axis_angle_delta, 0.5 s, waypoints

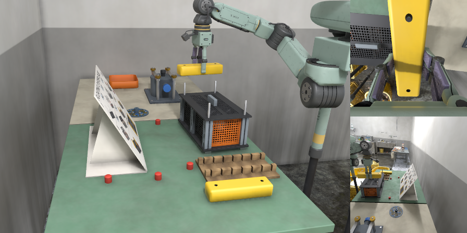R 581 -327 254, 0 0 -100, 19 -98 0, 53. Base. Camera 898 1010 549, -15 -92 -35, -99 15 2

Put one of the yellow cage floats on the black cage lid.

position: -0.7 -1.0 -2.6; rotation: 0.05 0.03 -1.00 3.8; gripper: 4.4
base: 0.0 0.1 0.0
